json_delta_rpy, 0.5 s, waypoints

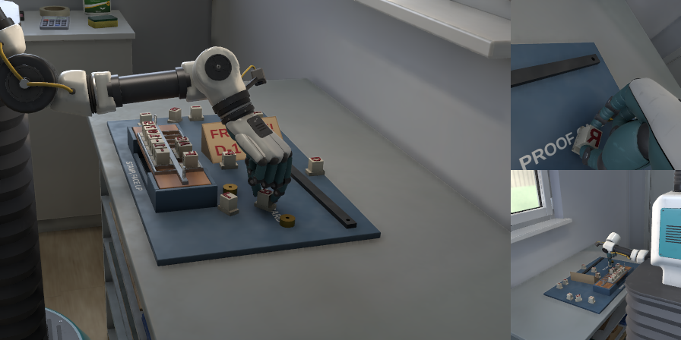R 527 -455 42, 0 0 -100, 60 -80 0, 9, tips 15 29 124, 15 62 125, 7 44 65, -10 41 58, -21 40 52. Base. Camera 153 -1426 548, 31 86 -41, 95 -32 5

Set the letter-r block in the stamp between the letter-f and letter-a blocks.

{"arm": {"position": {"x": -0.8, "y": -0.7, "z": 13.1}, "grip": 0.00, "thumb": {"thumb_x": 1.2, "thumb_y": 14.7, "thumb_z": -4.1}, "index": {"index_x": 2.0, "index_y": -13.9, "index_z": -4.9}, "middle": {"middle_x": 0.0, "middle_y": 1.0, "middle_z": -2.4}, "ring": {"ring_x": -1.0, "ring_y": 1.1, "ring_z": -1.2}, "little": {"little_x": -0.3, "little_y": 1.7, "little_z": -1.6}}}
